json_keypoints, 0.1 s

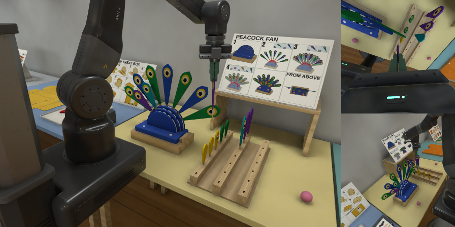R 475 -210 348, 0 -7 -100, 50 -87 6, 3. Base. Camera -319 -504 557, 79 47 -40, 53 -85 3
{"arm": {"points": [475.1, -202.0, 467.7, 469.8, -200.3, 347.3, 481.0, -219.8, 348.7]}, "base": [0.0, 0.0, 0.000]}

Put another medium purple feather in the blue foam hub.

{"arm": {"points": [464.1, -147.1, 480.1, 457.7, -148.9, 359.9, 470.5, -164.3, 361.1]}}
